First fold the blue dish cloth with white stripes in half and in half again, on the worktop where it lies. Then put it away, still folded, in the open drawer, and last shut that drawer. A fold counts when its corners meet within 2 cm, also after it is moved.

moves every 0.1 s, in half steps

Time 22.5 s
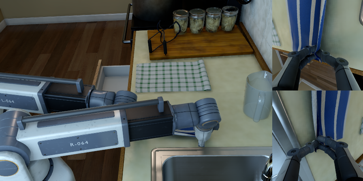C538 R543687425508588547516452586000t500495642i512507645m488506645e512634392 L486687436508588547485548414000t500505643i512494645m488493645e456633414

L497496501
hold
hold
hold
R499496502t500508496i500492496m500493497 L499496502t500491496i500507497m500508497
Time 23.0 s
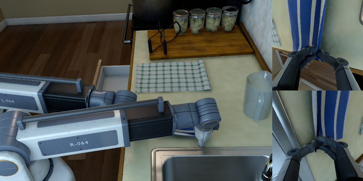C538 R543687425508588547516452586000t500495642i512507645m488506645e512634392 L486687436508588547485548414000t500505643i512494645m488493645e456633414

R499494504t500498500i500500499m500502500 L500496506t500501499i500498499m500500499
R500494506t500487502i500510501m500511501 L500494506t500513502i500489501m500490501
R499494508t500483503i500513502m500514502 L498494506t500517503i500485502m500487501
R499494508t500485503i500513502m500513502 L498494506i500487502m500487501
R498494506t500492501i500507501m500507501 L498496506i500493501m500493501
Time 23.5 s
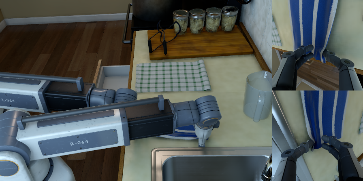C538 R543686427509588547516452586023t500479645i512519647m488519647e513633393 L486686437508588547485548414023t500521646i512480646m488480646e456632415

R498494506i500503500 L500494506
R499492504 L498492506
R498476499 L498476499
R496458492 L496460492
R497448497 L499448496498500499500
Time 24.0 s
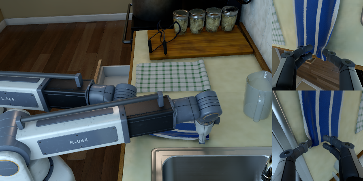C538 R543681426509588547516452586026t500478645i512521647m488521647e513630393 L486681437508588547485548414026t500522646i512479646m488479647e456629415

R497448508497500501500 L501450509496500501500
R502460524484500503500 L508460532484500503500
R504474539471500505500 L512474551471500505500
R507482553465500505500 L517484569463500504500
R507486561462500506500 L520490578463502504500
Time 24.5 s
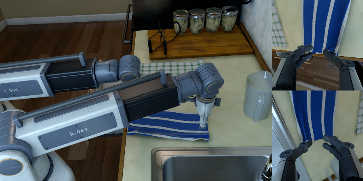C538 R544674434505595530517470594026t500477645i512521647m488521647e516620406 L489674448505596528483529406027t500522646i512479646m488479647e460619429

R507488566462500506500 L523492584462502506500
R507492568464500507500 L521492581464500507500
R506492563466500506500 L518492572469500504500
R505492554472500503500 L513494555474500502500
R502494532482500502500 L508496532485500501500
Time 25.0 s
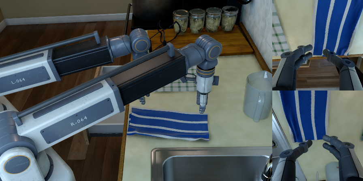C538 R546672449501600501518499598026t500477645i512521647m488521647e523615434 L494673464501600501482501402027t500522646i512479646m488479647e468615458

hold
hold
hold
R498496499
hold
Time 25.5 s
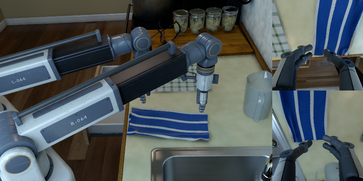C538 R546672449500600500518500598026t500477645i512521647m488521647e524615437 L494673465500600500482500402027t500522646i512479646m488479647e469615461

hold
hold
L497498497
hold
hold
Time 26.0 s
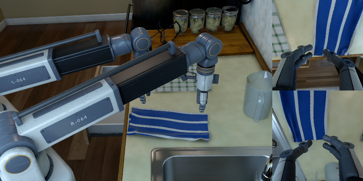C538 R546672449500600500518500598026t500477645i512521647m488521647e524615437 L494673465500600501482501402027t500522646i512479646m488479647e469615461

hold
R492518512498494499500t500504500i500496500m500496500 L491518501498504499500t500499500m500501500
R487540521496490501500t500502499i500497499m500497499 L485540501497508501500t500494498i500503499m500504499
R485554527494488500500t500508498i500493498m500493498 L482556502497510501500t500497500i500502500m500503500
R486552523494490500500t500501500i500499500m500499500 L485554501497510501500t500493498i500505499m500505499
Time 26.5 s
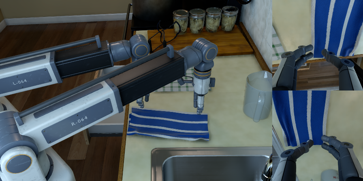C538 R544680453500600497512503599017t500482644i512516646m488516646e523621441 L492682465499600499477499403021t500519645i512481646m488481646e467621461

R489546515t500506499i500495499m500495499 L489548501t500501500i500501500m500501500
R494536506t500499501i500501501m500501501 L494536500m500499500
R498520499t500504499i500497499m500497499 L496520499t500503501i500499501
R498506499t500498501i500502501m500502501
Rt500498501 L498498499
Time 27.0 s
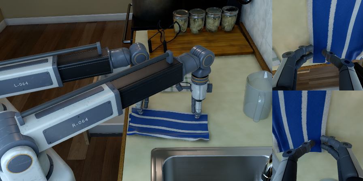C538 R544687454500600496511504599013t500485644i512515646m488515646e522628444 L491688465499600498475498403021t500520645i512481647m488481646e466628462

hold
hold
L498498499
R498500499 L498500499
R498502499 L498502499
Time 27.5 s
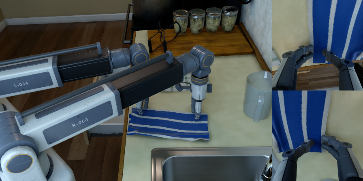C538 R544687454500600496511504599017t500482645i512517647m488517647e522628444 L491689465499600498475498403021t500520645i512481647m488481646e466628462

R498504499 L498504499
R498502499
R498504499 L498502499
L498504499
hold
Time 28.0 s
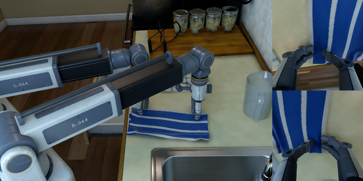C538 R544688455500600496511504599017t500482645i512516646m488516646e522628444 L491689465500600499475499403021t500520645i512482646m488481646e466629462

hold
Rm500502501
Ri500502501
hold
Lm500500501
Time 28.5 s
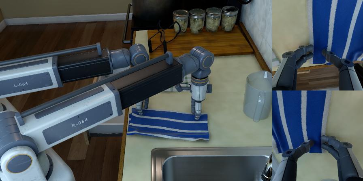C538 R544688455500600497511503599017t500482645i512516646m488516646e522628444 L491689465500600499475499403021t500520645i512482646m488481646e466629462

hold
R499502497502500501500i500502501m500503501
R499502497504500501500 L498502499500502500500
hold
Ri500502501 Li500499500
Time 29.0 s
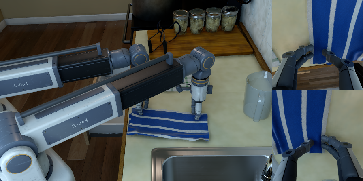C538 R544688454500600499511501599017t500482645i512517646m488517646e522628443 L491689465500600499474499403021t500520645i512482647m488482647e466628462

hold
hold
R498502499503500499500 L498504499502498501500t500499500
R498504499507502498500i500502501 L498504499503498499500
L498502499503498499500
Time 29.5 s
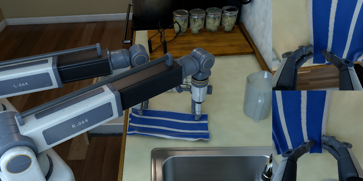C538 R544688454500600501511499599017t500483645i512517647m488517647e521628441 L491689465500600500475500403021t500519645i512481646m488482647e466629461

R498502499504500499500t500499501 L498502499
Rt500498501i500502501
hold
Li500501500m500499500
hold
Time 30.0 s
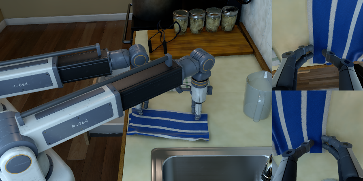C538 R544688454501600502511497599018t500483645i512518647m488518647e521628440 L491689465500600501476500403021t500519645i512481646m488482647e466628461

Ri500501500
hold
R497504501498500499500t500497501m500500501 L498504499497502501500
R497504501497500501500m500499500 L497502501496502501500t500500501
L499502502
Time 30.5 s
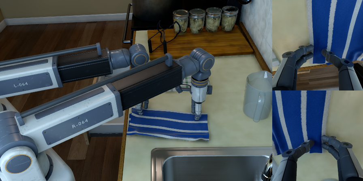C538 R544688454500600501511499599018t500482645i512517647m488517647e521628441 L491689465500600499475499403020t500519646i512482646m488481646e466629461

Ri500501500 L500504500497500501500t500501500i500499500
R498502499 L498504499t500501500
hold
Li500499501
hold
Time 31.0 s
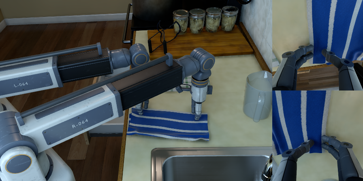C538 R544688454500600501511499599018t500482645i512518647m488517647e522628441 L491689465499600498475498403021t500519646i512482646m488481646e467629462

hold
Rt500501500i500498499m500498499 Lt500497499i500501500m500501500
R497504497t500507498i500494498m500493498 L497502497503500499500t500492497i500505498m500505498
R497504495t500512495i500490496m500490496 L496502494t500487495i500509497m500509497
R498502493501498498500t500513495i500490497m500490497 L496502492503500499500t500488495i500509497m500510497
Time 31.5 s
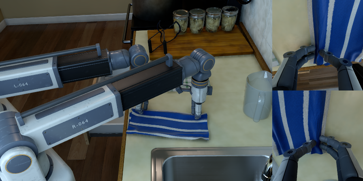C538 R543689454500600501511499599004t500490642i512511644m488510644e521629440 L491690464500600499475499403006t500510642i512488644m488487644e466629461

R497500495503498499500m500493498 L498500493t500491497i500507498
R496500492i500495499m500495499 L498500493503500499500i500505499m500505499
R498500493504500499500t500505499i500496499m500495499 L496500492503500499500t500496499i500504499m500504499
R498502493i500496499 L496502492503500499500i500504499
Ri500496499 L496504494503500499500t500496499i500504499m500504499
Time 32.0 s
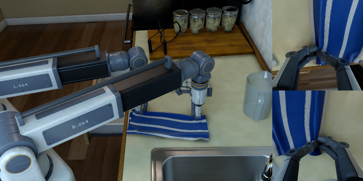C538 R543689453501600504510496599000t500494642i512508644m488508644e520629438 L491690463501600501475501403000t500506641i512492643m488492643e465629459

R499504497502500501500t500505498i500495499m500494498
L499504497502500501500t500496499m500504499
Rt500506498i500494499m500493498 Lt500495499i500505499m500505499
L498504499
Ri500494498 Lt500495498
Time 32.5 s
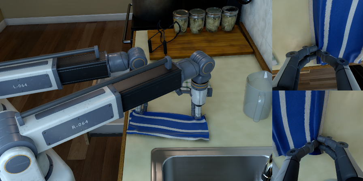C538 R543688452501600505510495599000t500494642i512507645m488507645e521629437 L491690463501600503475503403000t500505642i512492644m488492644e465629458

Rt500507497 L498504499i500506499m500506499
R499502497m500492497 L498502499m500506498
R500490494 L497490497i500507498
R499476491 L496474492t500494498m500506498
R498466489i500494498 L496462488
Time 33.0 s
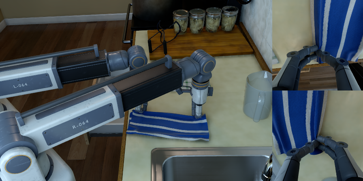C538 R543686451500600505510495599000t500495642i512506644m488507645e521627437 L491687462501600503475503403000t500505642i512492645m488493644e465627457

R494462485 L495458484t500493497m500506498
R495458477t500507497 L494456479i500507498
R493456470i500495498 L492454472t500493497
R491450463 L491448463i500508497m500506498
R491448459m500492497 L489446458m500507498
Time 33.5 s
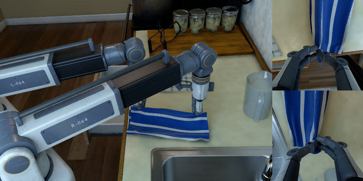C538 R542676444500600505510495599000t500495643i512505644m488507645e519619431 L489676455501600503475503403000t500505643i512493645m488493645e464619452

R491450459t500508497i500495498 L491448459t500492496
R493458466 L491458465m500507497
R494474479 L494474479i500508497
R497488491t500508496i500495498m500491497 L496488492
hold
